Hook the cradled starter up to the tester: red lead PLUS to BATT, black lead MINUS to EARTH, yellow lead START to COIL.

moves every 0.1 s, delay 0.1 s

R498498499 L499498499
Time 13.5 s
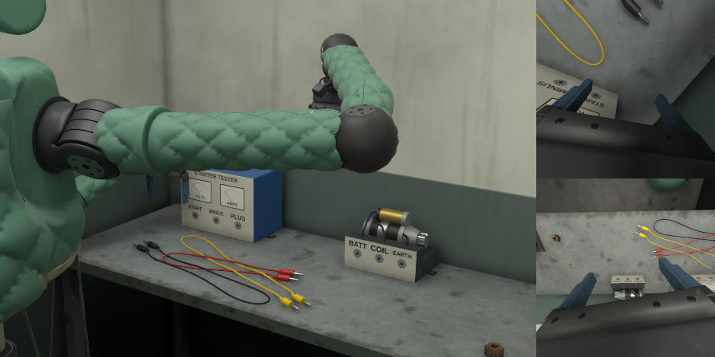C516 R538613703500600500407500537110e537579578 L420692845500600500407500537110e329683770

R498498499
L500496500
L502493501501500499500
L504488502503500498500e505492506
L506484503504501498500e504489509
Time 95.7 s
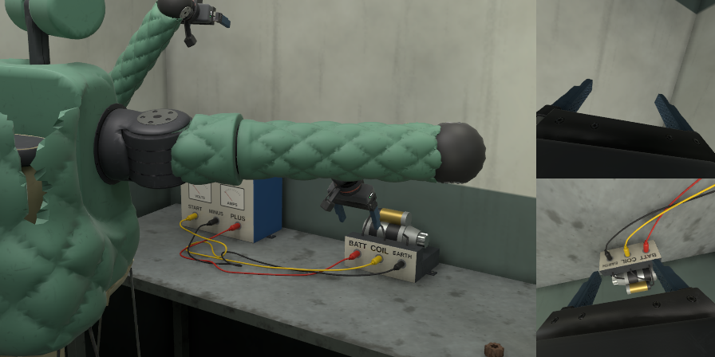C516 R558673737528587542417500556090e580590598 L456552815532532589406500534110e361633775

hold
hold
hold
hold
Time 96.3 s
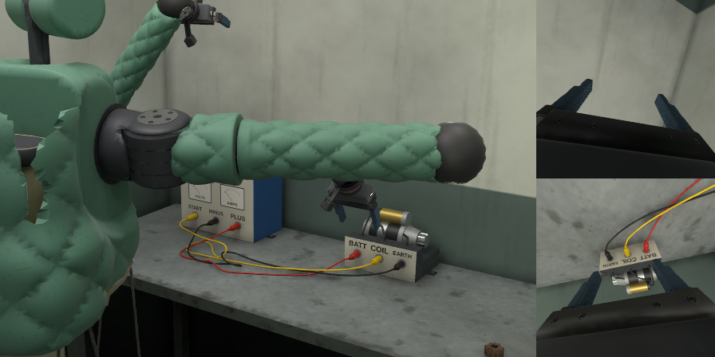C516 R558673737528587542417500556090e580590598 L456552815533532589406500534110e361633775

done
